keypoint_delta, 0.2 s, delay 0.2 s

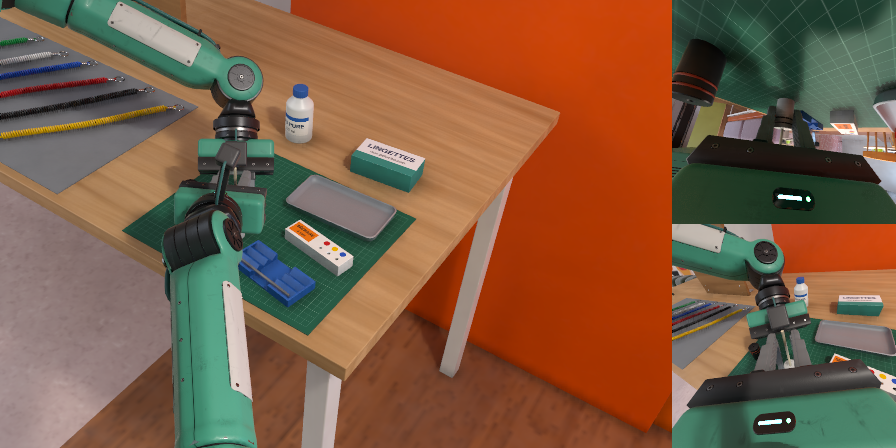R -99 639 823, 7 26 96, 100 -1 -7, 22. L -98 725 832, 6 70 -72, 100 0 8, 24. Camera 1552, 5 65 76, 100 -7 0

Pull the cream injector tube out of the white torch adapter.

R502500500519500498476501502 L500500500476501498524501502
